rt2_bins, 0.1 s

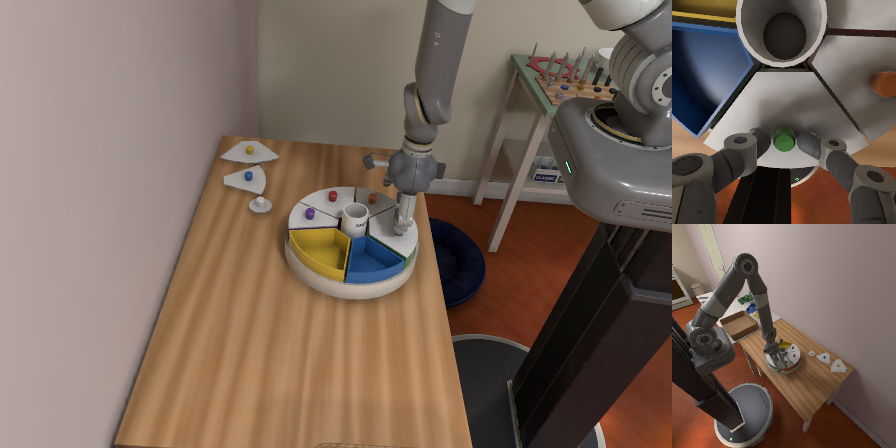R 400 -49 105, 2 3 -100, 5 -100 -3, 25, tips 0 -25 176, 30 124 157, 0 23 178, -30 120 161. Camera 493 829 812, 4 -76 -65, -99 -13 9

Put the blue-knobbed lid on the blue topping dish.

0 128 128 130 128 128 128 213 128 128 128 128 128 128 128 128 128 128 127 129
